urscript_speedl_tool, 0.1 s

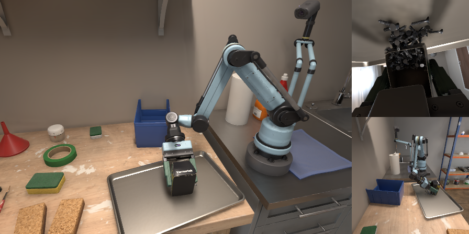R 33 485 481, 17 54 -82, 98 0 20, 71. Camera 545, 1 48 88, 100 -3 0

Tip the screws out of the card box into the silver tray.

speedl(in_tool([0.002, -0.037, 0.005, 0.00, -0.54, 0.02]), a=5)
rq_move(69)
